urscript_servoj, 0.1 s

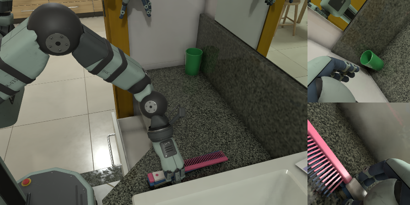R joints 130 4 10 95 51 -20 59, 526 -334 812, 0 1 -100, 15 -99 -1, 15, tips 13 25 105, 20 52 105, 6 52 105, -8 34 55. L joints 166 7 22 94 26 -35 -7, 541 150 1081, 0 0 -100, -100 0 0, 81, tips 13 10 103, 18 -89 104, 3 -89 105, -11 -90 102. Torso joints 598. Camera 374 -678 1362, 21 75 -63, 96 -27 0
servoj([2.2673, 0.0756, 0.1705, 1.6516, 0.8886, -0.3557, 1.0249]) # right
rq_move(207) # right
set_thumb([0.013, 0.025, 0.105]) # right
set_index([0.020, 0.052, 0.105]) # right
set_middle([0.006, 0.052, 0.105]) # right
set_ring([-0.008, 0.034, 0.055]) # right
servoj([2.9003, 0.1281, 0.3858, 1.6483, 0.4625, -0.6070, -0.1206]) # left
rq_move(0) # left
set_thumb([0.013, 0.010, 0.103]) # left
set_index([0.018, -0.089, 0.104]) # left
set_middle([0.003, -0.089, 0.105]) # left
set_ring([-0.011, -0.090, 0.102]) # left
set_torso([0.598])

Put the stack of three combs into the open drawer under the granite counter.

rq_move(255) # right
set_thumb([0.015, 0.047, 0.097]) # right
set_index([0.018, 0.042, 0.102]) # right
set_middle([0.005, 0.042, 0.101]) # right
set_ring([-0.008, 0.034, 0.053]) # right
